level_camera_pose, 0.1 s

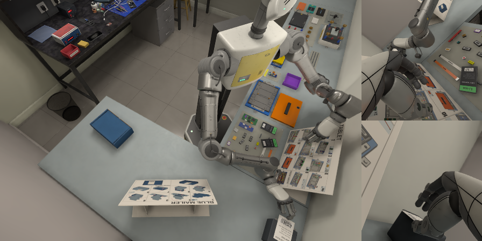R 526 996 23, 22 57 -79, 15 -82 -55, 27, tips 15 29 134, 26 72 135, 7 73 135, -11 43 71. L 702 889 396, 0 100 2, 69 -1 72, 38, tips 14 -24 134, 26 -77 136, 7 -77 135, -11 -43 72. Base. Camera 1092, 0 87 49, 100 0 0
R631749256522557421515418445027t500500500i500500500m500500500r500500500 L676722349500600502569499572038t500500500i500500500m500500500r500500500 B500500500

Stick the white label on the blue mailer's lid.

R632752252522557421515418445026i500500499 L676722349500600502569498572038
